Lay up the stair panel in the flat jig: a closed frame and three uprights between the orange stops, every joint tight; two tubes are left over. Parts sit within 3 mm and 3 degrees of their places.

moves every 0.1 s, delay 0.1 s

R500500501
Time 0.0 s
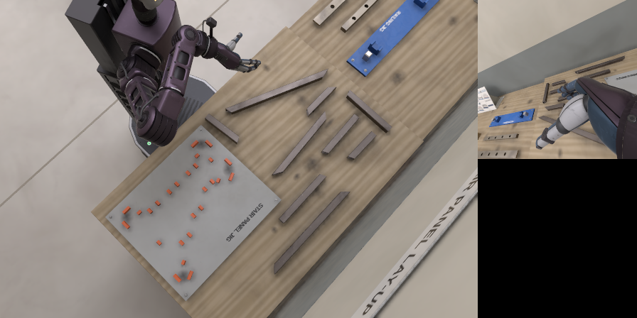C576 R506783407568547556552523418081t513490603i518589604m503590605r489590602l476588586e445758339

B502499505
B506498517
B511496533
B516494547
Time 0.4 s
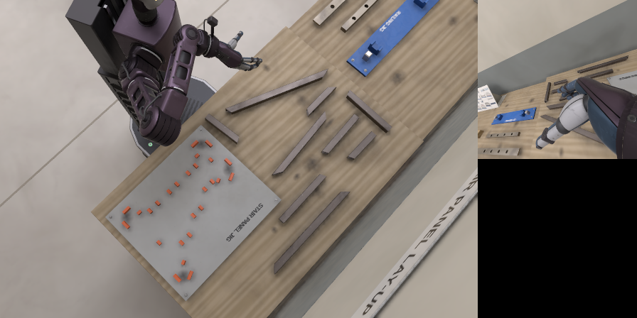C576 R507782409567547558554522419081t513490603i518589604m503590605r489590602l476588586e448758339

B521492558
B524492565
B524492568
B523492566
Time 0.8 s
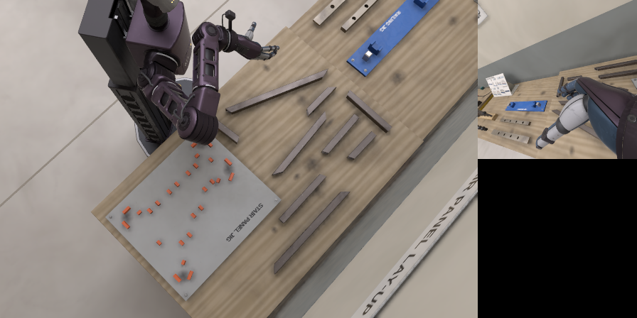C576 R520783419554547570569523431081t513490603i518589604m503590605r489590602l476588586e472758340

B521492559
B517494550
B512496535
B507497519
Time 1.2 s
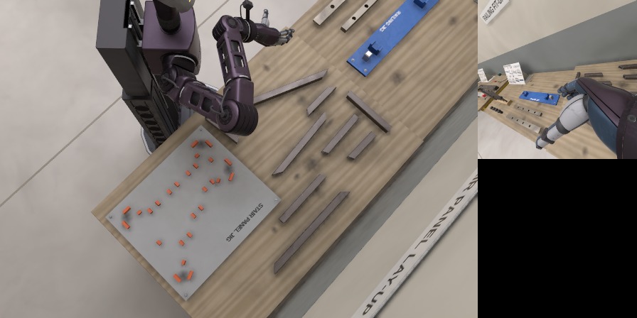C576 R530783431542547578579523444081t513490603i518589604m503590605r489590602l476588586e497758345

hold
hold
hold
hold
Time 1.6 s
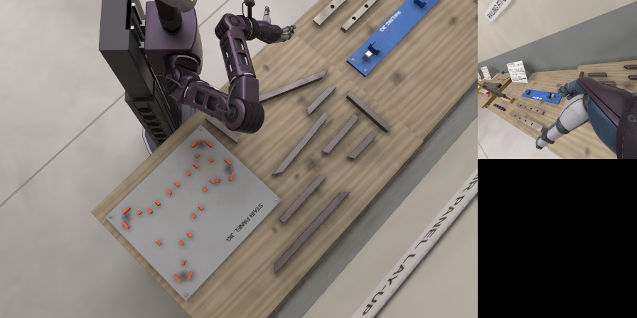C576 R530783433540547579581523445081t513490603i518589604m503590605r489590602l476588586e501758346

hold
R505502495t500511501i500488501m500488500r500488500l500491504e494501493
R510503488499500500500e490505485
R516507474497500500500t500512501i500487500m500488500r500489500l500492504e489519473
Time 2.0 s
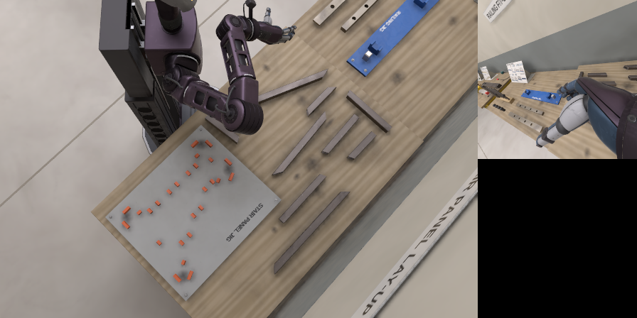C576 R531783432540547578580523445076t513495604i518582606m503584605r490584603l476584588e500758345

R521512462496500501500t500511500i500490500m500488500r500489500l501492503e486531464
R523516453495501501500t500512500i500490500m500488500r500488500l501489502
R522517450494501501500t500505500i500497500m500499500r500493500l500493501
R519517450494501501500t501518498i500490499m500496499r500495500l500495500
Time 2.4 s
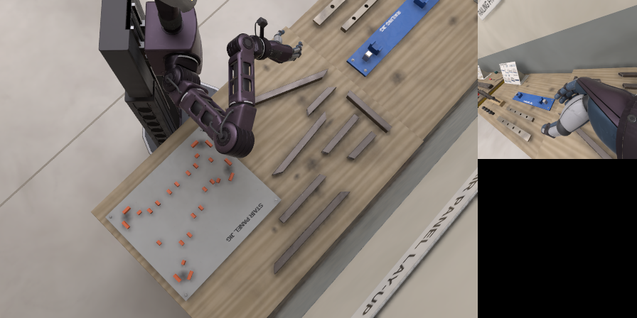C576 R539788416540552576580520444048t513509605i518569605m503569605r490569602l477571592e495768333

R517517450494501501500t500503500i500498500m500498500
R516518449494501501500t501517497i500490499m500492499l500498500
R516519448494501501500t500495500i500502500m500498500
R515519449494501501500
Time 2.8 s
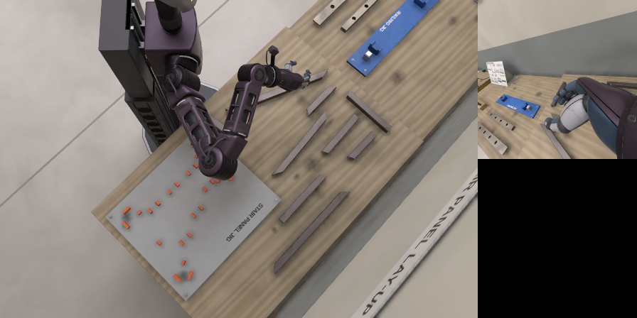C576 R546795395540558571579517442031t513520604i518562605m503565605r490567602l477569592e483782320

R515519449493502501500t499491501
R514519449493502502500
R513520449493501502500
R512520448494501502500
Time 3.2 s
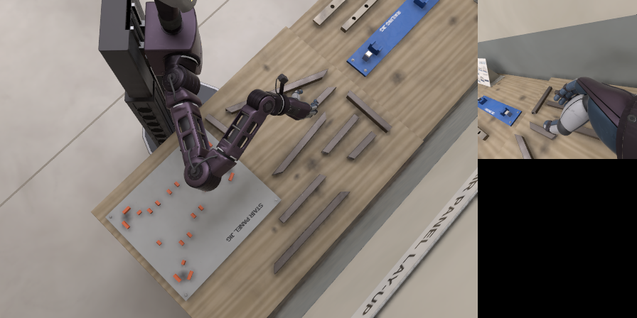C576 R552802377540564566578514439040t513513604i518566605m503566605r490567602l477568592e472792315

R512520449494502501500
R512521448494502501500
R511521449493502501500
R510521448493502502500
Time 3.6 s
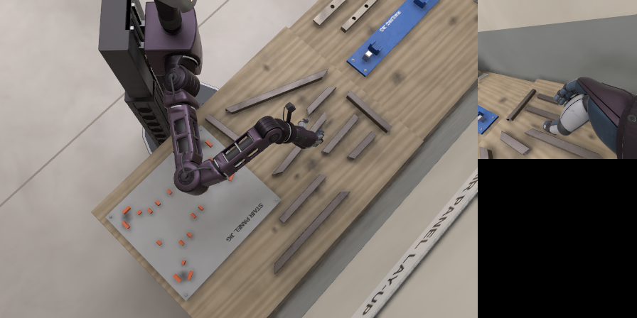C576 R557812353539571559577511437041t512513604i518566605m503566605r490567602l477568592e464798313

R509521449493502502500
R509522449494502502500
R508523449494502502500
R507524449493502502500
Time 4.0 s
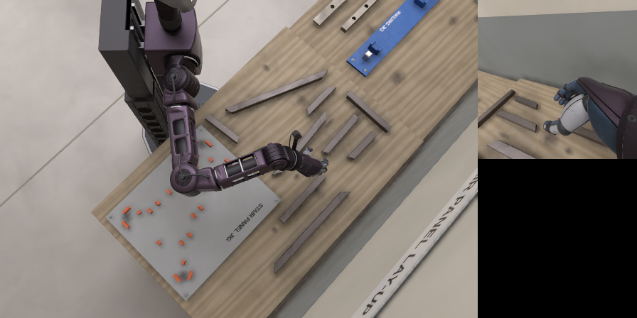C576 R561821332538576552575507435041t512513604i518566605m503566605r490567602l477568592e461800312

R506524449493502501500
R506524449493502501500
R505525450493502502500
R504527451493502502500
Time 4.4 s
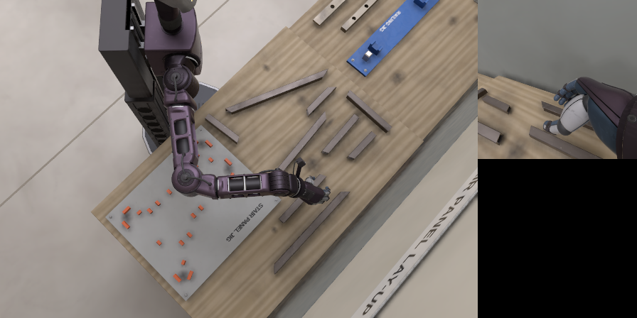C576 R563830313537581546574504433041t512513604i518566605m503566605r490567602l477568592e461801312

R502528452493502502500
R500530453494503502500
R498533456494503502500
R494538463494502502500
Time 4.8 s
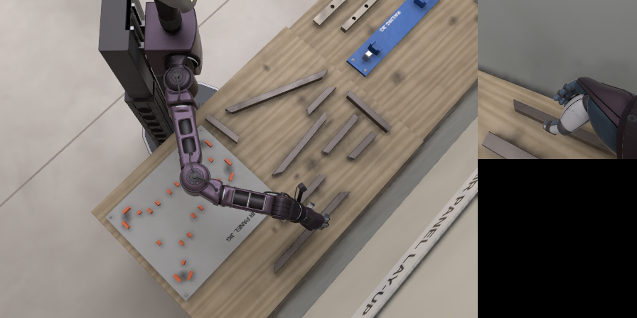C576 R563843291536586537572500431041t512513604i518566605m503566605r490567602l477568592e466801313

R492540472495502501500
R492535484
R495525494
R498513500
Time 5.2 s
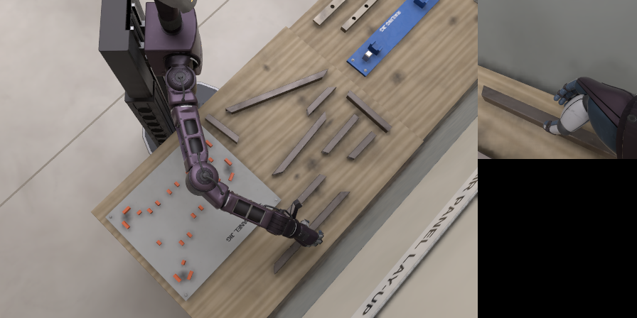C576 R561856281535588532571498429041t512513604i518566605m503566605r490567602l477568592e470804314

Re503495500
Re502494500
hold
hold
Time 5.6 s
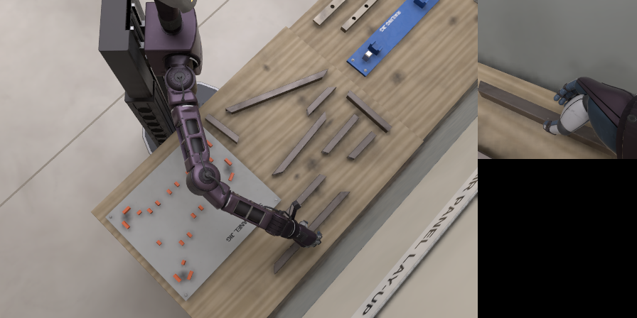C576 R560860280535588532571497429041t512513604i518566605m503566605r490567602l477568592e471804314

R499499502
hold
R499501502
R499506502499500501500
R499511501
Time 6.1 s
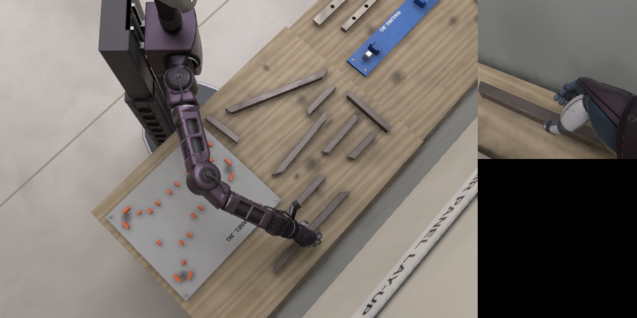C576 R560860280535588532571497429041t512513604i518566605m503566605r490567602l477568592e471804314

R500514501
R500515501t500505500i500495500m500496500r500495500l500495500
R500512502
R499509502t500505500m500495500r500495500l500495500
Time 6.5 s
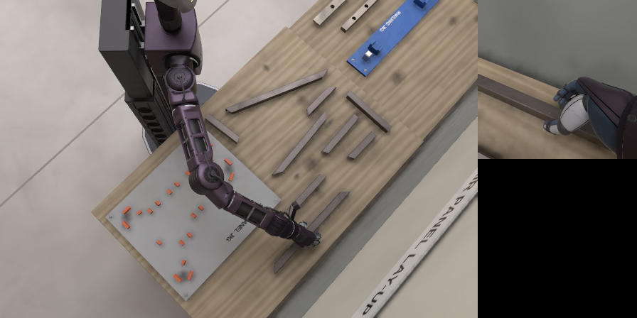C576 R560865280534589531571497429040t512513604i518565605m503566605r490566602l477567592e474805314

R499505502t500504500i500496500m500496500r500494500l500495500
Rt500504500i500496500m500496500r500494500l500495500
Rt500504500i500496500m500496500r500494500l500495500
Rt500504500i500496500m500496500r500499500l500495500
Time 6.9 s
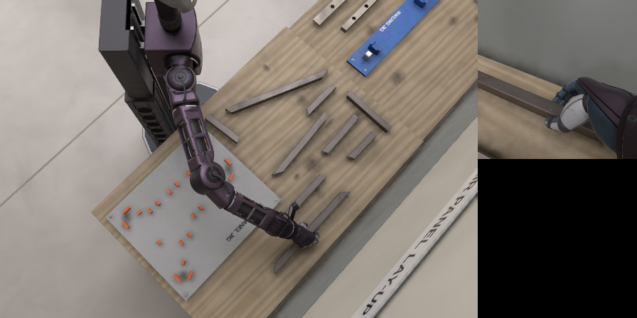C576 R560868280534589531571497429027t513519604i518559605m503559605r489558603l477560592e474806315

Rt500504500i500501500m500496500l500495500
R499499502t500504500m500501500r500500499l500499500
Rt500504499i500498500m500499500r500498499
Rt501513496i500492498m500496498r500497499l501499500
Rt502521492i500487497m500493498
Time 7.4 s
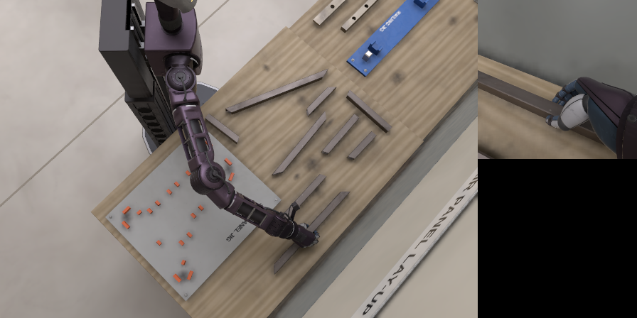C576 R560868280534589531571497429023t513523605i518559605m503558605r489558602l477557592e475806315

Rt502523491i499487496r500496499
R499499502t502523491m500493498l500498500
hold
R499497501
R499494501i500487497l500497499
R499488501
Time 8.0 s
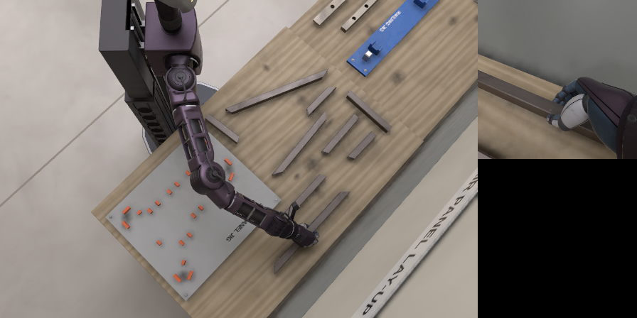C576 R560868280534589531571497430020t512525604i517557605m503557605r489557602l477557592e474806315

R499478501
R499471502
R499469503
R498470502
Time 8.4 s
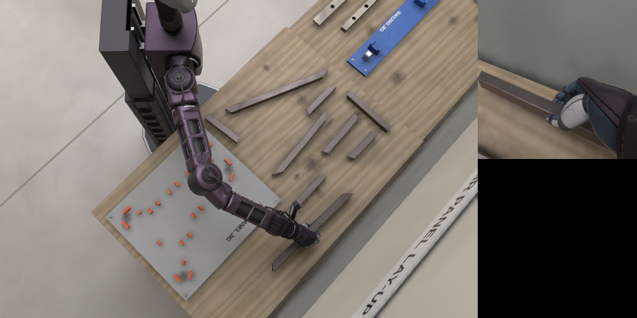C576 R560861280534589531571498429020t513525604i517557606m503557605r489556602l477555591e472804314

R498477501
R499486502
R499493502
hold
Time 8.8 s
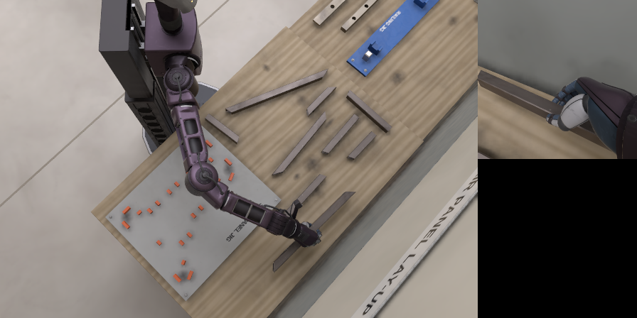C576 R560855280534589531571498429020t513525604i517557606m503557605r489556602l477555591e470803314

hold
hold
Rt501522491i500486495
R498496503
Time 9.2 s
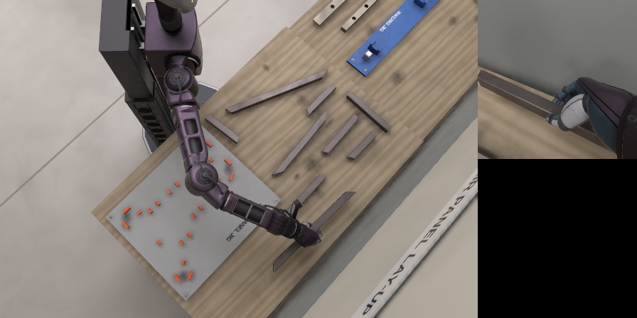C576 R560855280534589531571498429020t513525604i517557606m503557605r489556602l477555591e470803314

R498495504
R498495504
hold
hold
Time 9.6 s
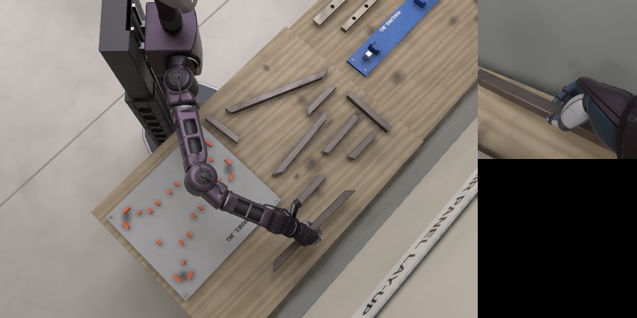C576 R560854281534589531571498429020t513524604i517556605m503556605r489556602l477555591e469802313

hold
B501503498
B503511490
B507523480
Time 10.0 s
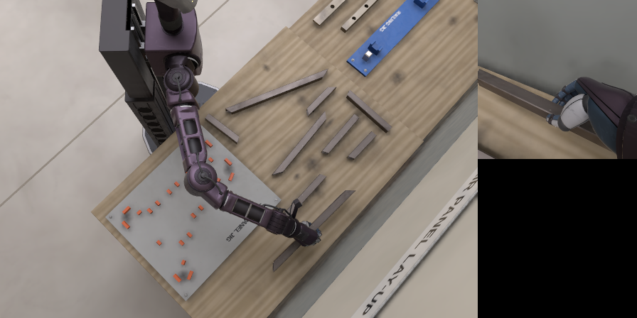C576 R560855281534589531570498429020t513524604i517556605m503556605r489556602l477555591e469802314

B510535470
B513544462
B516552454
Rt500523492l499499500 B518557450
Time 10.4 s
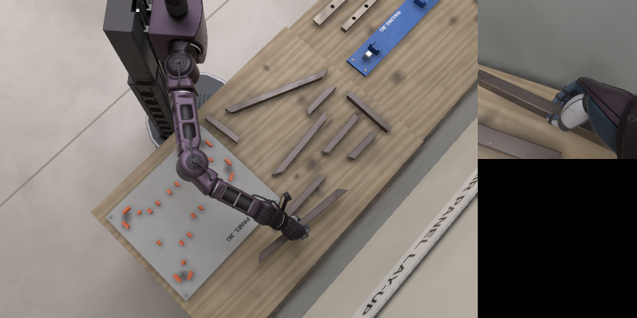C576 R549854286537589527563497422020t513524604i517556605m503556605r489556602l477555591e463802325

B519560448
B520560448
B519558449
B517554453
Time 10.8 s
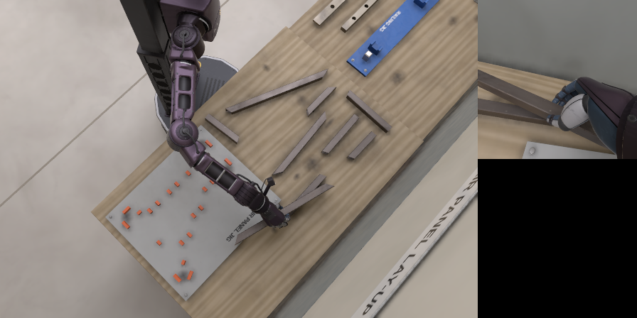C576 R534854295541589521550497413020t512524604i517556605m503556605r489556602l476556591e455802347

B514546460
B512537468
Rm501494498l501498500 B508525477
B504514487
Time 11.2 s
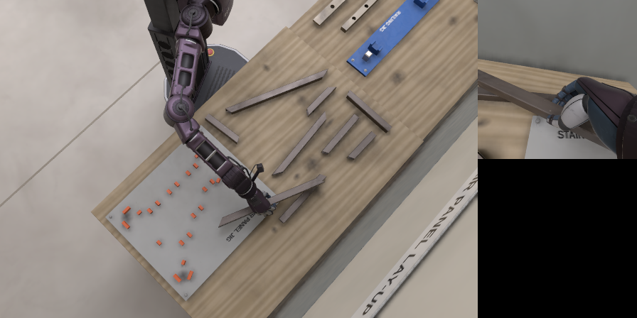C576 R524854304543589516540497408020t512524604i517556605m503556605r489556602l476555591e452803366

hold
hold
hold
hold
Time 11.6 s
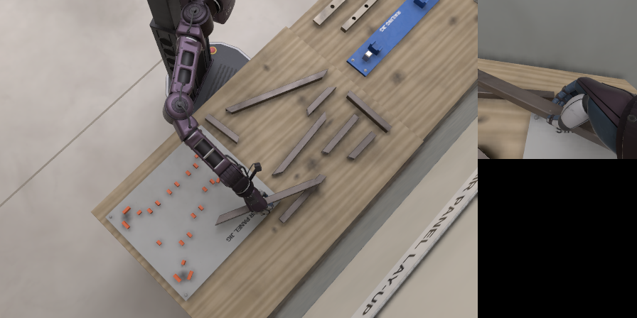C576 R523855304544589516538498408020t512524604i517556605m503556605r489556602l476555592e451803369

hold
R497493504500502500500
R494492503500504500500
R488491505500508500500t502524491i500488496
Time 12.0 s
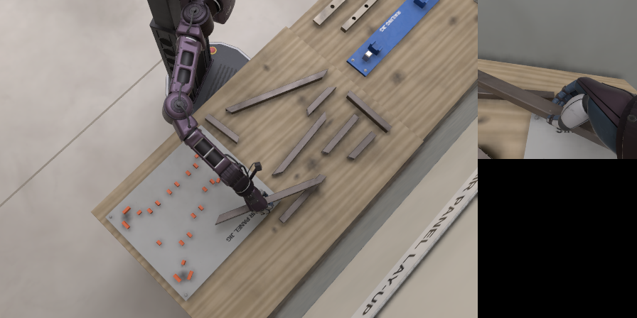C576 R523854305544589515537498407020t512524604i517556605m503556605r489556602l476555592e451802369

R484492507500513500500
R479493509500517500500
R476494509499519499500
R475495509499521499500
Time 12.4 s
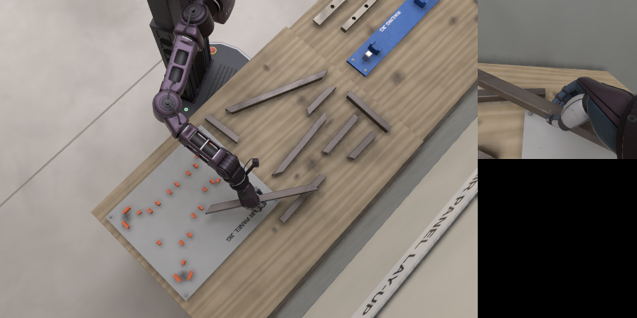C576 R516852306545589507520498402020t512524604i517556605m504556605r489556602l476555592e443803371

R475495509500521499500
R475495509500521500500
R475496509500521500500
R476496509499521500500
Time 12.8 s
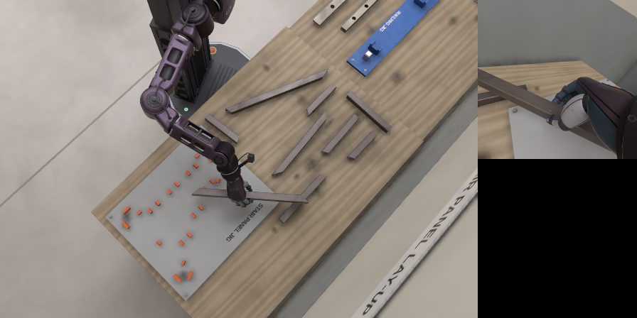C576 R506851309546588493491497400020t512524604i517556605m504556605r489556602l476555592e434805375

R476497508500521500500
R475498509500521500500e491504505
R475498509500521500500e493505504
R476498509500521500500e494506504
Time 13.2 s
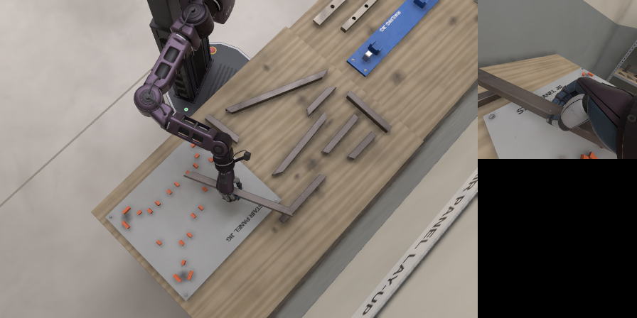C576 R496851311543588480463497407020t512524604i517556605m504556605r489556602l476555592e429806377

R477497508500521500500e497503502
R476498509500521500500e497496501
R477498509500520500500e499493500
R480498508500518500500e500491499
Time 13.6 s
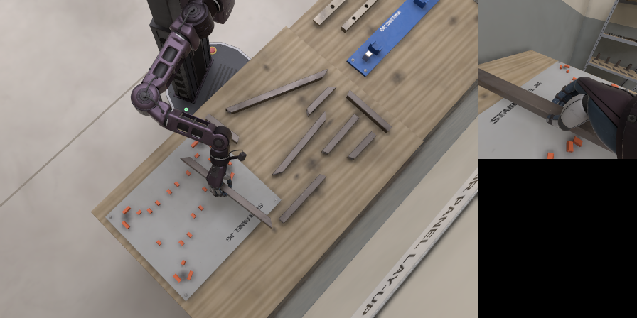C576 R487851314535588468438496422020t512524604i517556605m504556605r489556602l476555592e426807379

R484497506500515500500e501487498
R485498506500513501500
R485498506500513501500t503524491l501498500e505477498
R485498506500513500500e508471498
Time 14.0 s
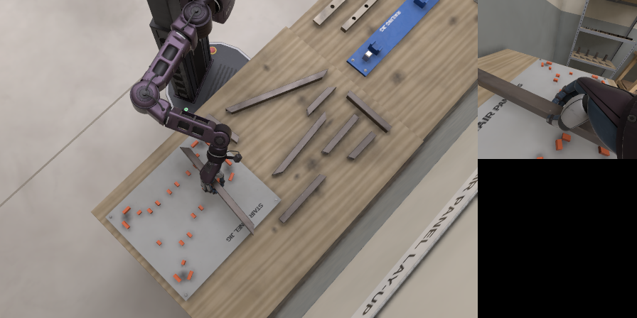C576 R480851315528588461423496436020t512524604i517556605m504556605r489556602l476555592e426802378

R485498506500514500500e511468497
R484497506500515500500e514469497
R481497507500518500500e517469497
R478497508500520501500e517471498
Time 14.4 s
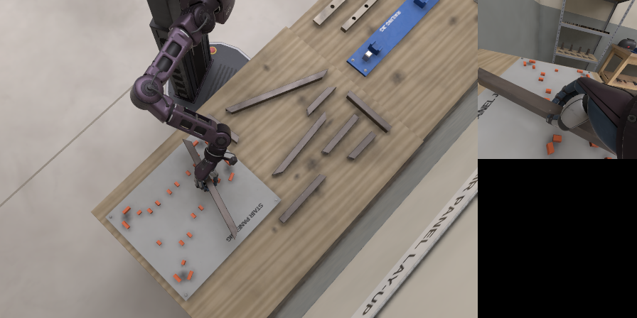C576 R473852317520588457412497453020t513524605i518556605m504556605r489556602l477555592e430790377

R477497508500520501500e518476498
R477497507500520501500e516480499
R477498508500521500500e515484499
R477498508499521500500e516487498
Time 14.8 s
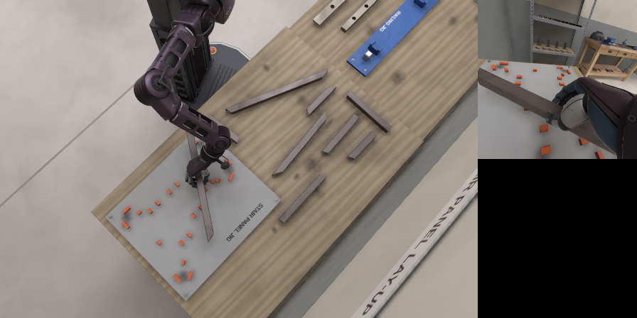C576 R464852319507588453402496479020t513524605i518556605m504556605r489556602l477555592e436780377

R477497507499521500500e513489499
R477498508500521501500e512491499
R477498507500521500500e513493498
R477499508500521500500e515493498
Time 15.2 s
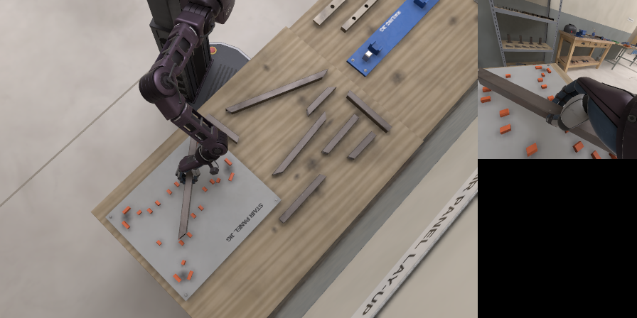C576 R454853322493588452400496508020t513524605i518556605m504556605r489556602l477554592e441775376

R477499507500521500500e516493498
R477499507500521501500e517496497
R477500507500521501500e516497497
R478501507500520500500e516500496
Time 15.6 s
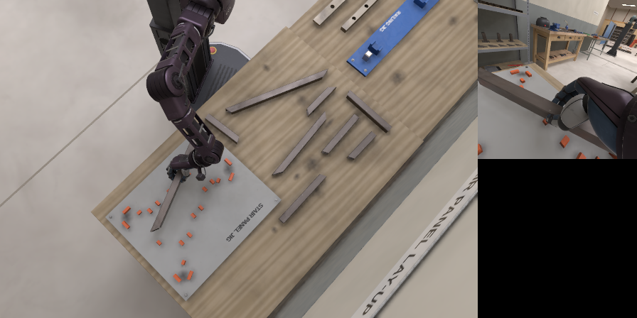C576 R445853323481588456406496533020t513524605i518556605m504556605r489556602l477554592e447772376

R478501507500520500500e515503495
R479503506500519500500e512506495
R481504506500517501500e509510494
R486507505500513501500e507512494
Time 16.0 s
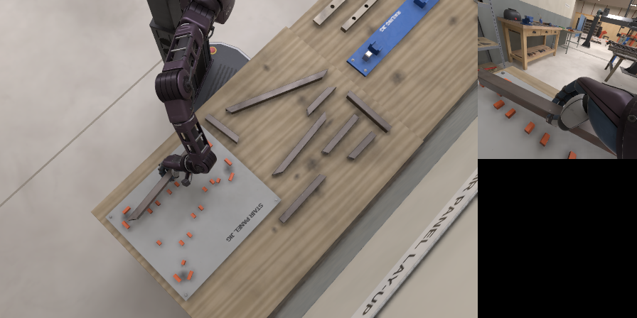C576 R436855326470588463418496557020t513524605i518556605m504556605r489556602l477554592e453773374

R491508504500508500500e506512494
R496506503500504500500e503509496
R499502503e501505498
hold
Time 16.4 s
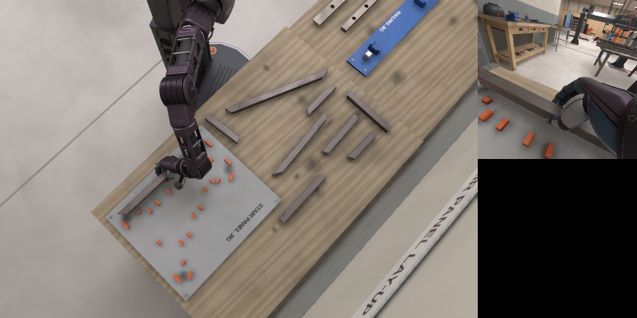C576 R431859327464588468427495568020t513524605i518556605m504556605r489556602l477554592e455777373

hold
hold
hold
hold
